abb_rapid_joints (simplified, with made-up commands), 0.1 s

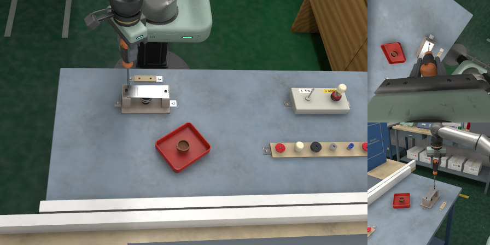R joints 24 22 18 65 -6 94 -130, 555 -115 244, 0 0 -100, -85 -52 0, 33. Torso joints 352. Base. Camera 1269 -106 1067, -51 13 -85, 7 99 10
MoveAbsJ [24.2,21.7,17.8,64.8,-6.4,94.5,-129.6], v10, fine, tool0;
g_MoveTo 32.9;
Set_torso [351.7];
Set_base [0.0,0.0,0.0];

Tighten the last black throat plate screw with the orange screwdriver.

MoveAbsJ [25.4,21.6,18.9,65.7,-7.1,93.4,-137.8], v60, fine, tool0;
g_MoveTo 23.0;
Set_base [0.1,0.0,0.0];
